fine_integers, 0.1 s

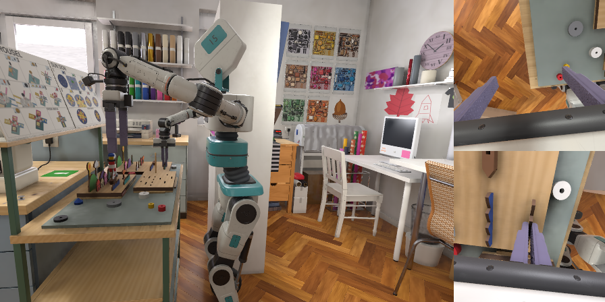R 369 -304 56, 0 0 -100, -100 3 0, 5. L 457 420 289, 0 0 -100, 0 -100 0, 128. Base. Camera 253 1244 416, -17 -97 -17, -99 17 4
36943,-30416,5633,21926,-22488,-15,531,45651,41954,28859,31414,6,-13,12800,0,0,0

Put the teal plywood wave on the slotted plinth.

36574,-28809,8233,21940,-22518,23,0,45615,41976,28880,31413,9,-3,12800,0,1,1
